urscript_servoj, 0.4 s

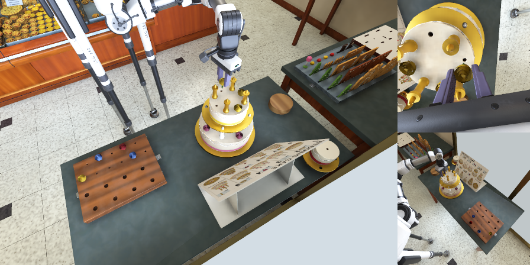R joints -65 100 83 98 79 96 63, 734 135 290, -1 0 -100, -99 12 1, 29. Torso joints 687. Base. Camera 1110 -323 825, -42 35 -84, 68 73 -3
servoj([-1.1388, 1.7416, 1.4501, 1.7145, 1.3781, 1.6735, 1.0972])
rq_move(188)
set_torso([0.687])
set_base([0.000, 0.000, 0.0000])

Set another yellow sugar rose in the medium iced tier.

servoj([-1.1411, 1.7388, 1.4612, 1.7311, 1.3939, 1.6636, 1.0859])
rq_move(195)
